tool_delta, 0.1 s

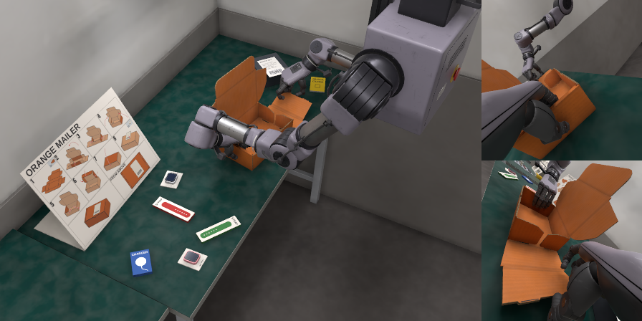R 179 1285 1609, -12 99 0, -95 -11 -30, 29, tips 16 16 108, 24 77 109, 5 44 75, -11 40 66, -27 37 60. L -15 1297 1314, 15 98 15, -72 21 -67, 4, tips 15 -40 123, 22 -60 125, 5 -58 124, -12 -56 122, -30 -56 109. Base. Camera 2112, 0 71 70, 100 0 0

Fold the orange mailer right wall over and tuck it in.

R509513478498503497498t502502500i500500500m500500500r500500499l500500500 L503501506500500500496t502477490i499516493m500509496r500504498l501501500 B500500500
